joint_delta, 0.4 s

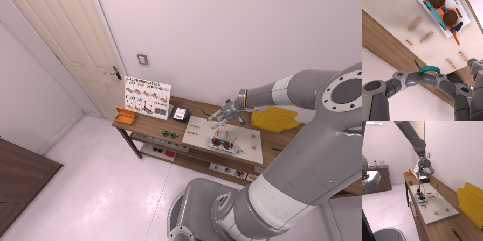R joints 26 19 31 122 -13 25 -132, 591 58 225, 34 15 -93, -67 73 -13, 0, tips 0 -16 159, 30 99 175, 0 7 160, -30 99 175. Torso joints 857. Base. Camera 11 178 868, 58 18 -80, 30 -96 0

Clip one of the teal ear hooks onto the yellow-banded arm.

R310460388462147778540499t500514491i500500500m500479486r500499500 B500500500
